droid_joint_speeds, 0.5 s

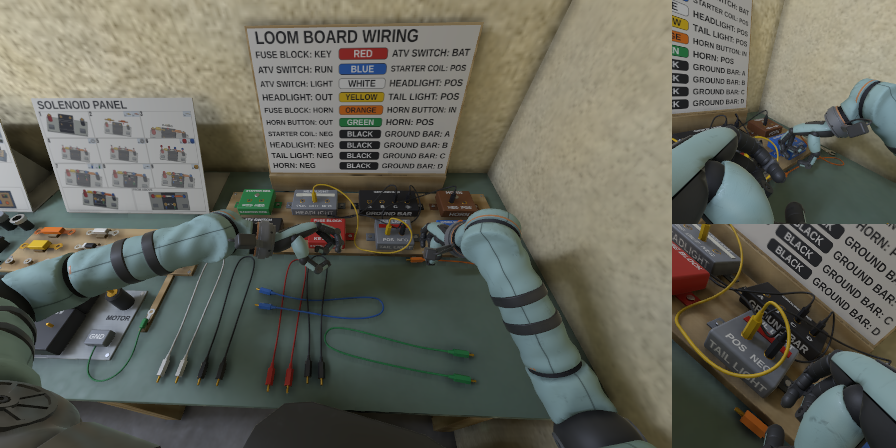R joints 34 16 -21 104 53 -101 58, 509 -76 47, -4 16 -99, 97 24 0, 10, tips 14 23 90, 15 55 92, 5 37 62. L joints 27 66 -37 125 104 -29 42, 381 94 147, -28 -84 -47, -94 34 -6, 12, tips 14 -22 91, 15 -56 91, 5 -37 62. Torso joints 279. Base. Head 14 43. Camera 119 21 545, 65 18 -74, 24 -97 -2

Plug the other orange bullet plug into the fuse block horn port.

[-0.06, 0.00, -0.04, -0.07, -0.10, 0.18, -0.09, 0.88, 0.000, 0.000, 0.000, 0.000, 0.000, 0.000, 0.000, 0.000, 0.000, 0.00, 0.00, 0.00, 0.00, 0.00, 0.00, 0.00, 0.85, 0.000, 0.000, 0.000, 0.000, 0.000, 0.000, 0.000, 0.000, 0.000, 0.000, 0.000, 0.000, 0.000, 0.00, 0.00]
